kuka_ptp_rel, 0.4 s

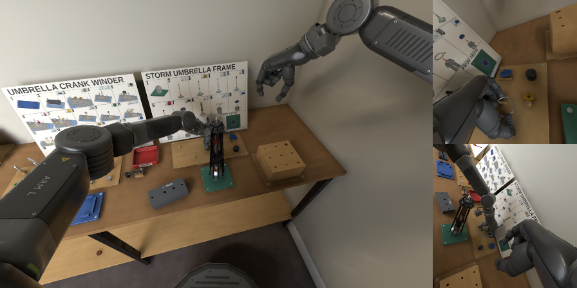R joints 107 42 -86 85 109 -68 -17, 549 -143 318, 0 0 -100, 51 86 0, 20, tips 15 22 124, 15 71 126, 7 44 74, -10 40 66, -21 39 59. L joints 80 14 -103 50 111 -31 -14, 630 15 7, -10 -18 -98, -76 65 -4, 23, tips 17 -20 107, 17 -72 108, 6 -44 74, -9 -40 66, -21 -39 59. Torso joints 256. Base. Head 1 44. Camera 112 1 593, 67 1 -74, 2 -100 0

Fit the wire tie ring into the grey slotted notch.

L: PTP_REL {A1 -0.01, A2 -0.02, A3 0.02, A4 -0.05, A5 0.02, A6 -0.02, A7 -0.04}
L: GRIP(7.7)
L: SET_thumb({thumb_x -0.2, thumb_y -1.7, thumb_z -0.9})
L: SET_index({index_x -0.3, index_y 1.2, index_z -0.8})
L: SET_middle({middle_x 0.0, middle_y -0.1, middle_z -4.5})
L: SET_ring({ring_x -0.2, ring_y 0.0, ring_z -3.6})
L: SET_little({little_x -0.3, little_y 0.0, little_z -2.5})
